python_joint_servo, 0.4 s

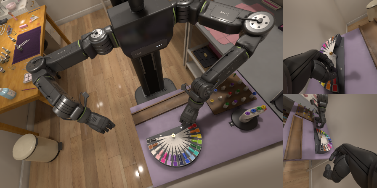R joints 87 90 -84 121 104 -58 -22, 419 -312 211, 0 0 -100, 65 76 0, 6, tips 15 26 91, 15 53 92, 5 37 62, -8 34 56, -18 33 50. L joints 91 38 -111 110 63 -38 33, 484 35 90, 0 0 -100, -59 80 0, 15, tips 13 -25 105, 20 -53 105, 6 -53 105, -9 -35 47, -18 -35 43. Torso joints 693. Base. Camera 684 -107 809, -51 -2 -86, 30 93 -20
right.servo_j([1.519, 1.573, -1.468, 2.114, 1.823, -1.004, -0.382])
right.gripper.move(0.006)
right.move_thumb(0.015, 0.026, 0.091)
right.move_index(0.015, 0.053, 0.092)
right.move_middle(0.005, 0.037, 0.062)
right.move_ring(-0.008, 0.034, 0.056)
right.move_little(-0.018, 0.033, 0.050)
left.servo_j([1.581, 0.656, -1.929, 1.926, 1.101, -0.655, 0.568])
left.gripper.move(0.015)
left.move_thumb(0.013, -0.025, 0.105)
left.move_index(0.020, -0.053, 0.105)
left.move_middle(0.006, -0.053, 0.105)
left.move_ring(-0.009, -0.035, 0.047)
left.move_little(-0.018, -0.035, 0.043)
torso.move(0.693)
base.move(0.000, 0.000, 0.000)

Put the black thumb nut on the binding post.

right.servo_j([1.519, 1.574, -1.468, 2.113, 1.823, -1.003, -0.383])
right.move_ring(-0.008, 0.034, 0.055)
right.move_little(-0.018, 0.033, 0.049)
left.servo_j([1.452, 0.468, -1.778, 1.899, 0.727, -1.117, 1.322])
left.gripper.move(0.000)
left.move_thumb(0.015, -0.039, 0.101)
left.move_index(0.019, -0.047, 0.103)
left.move_middle(0.005, -0.046, 0.103)
